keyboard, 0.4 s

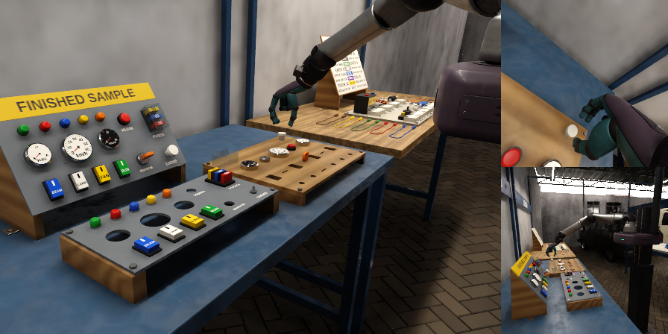R 116 273 1233, 0 100 0, -82 0 58, 37, tips 15 20 124, 24 73 125, 6 73 125, -10 40 66, -21 39 59. Base. Camera 335, 1 33 94, 100 -4 0

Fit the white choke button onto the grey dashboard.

> a1 f22 s4
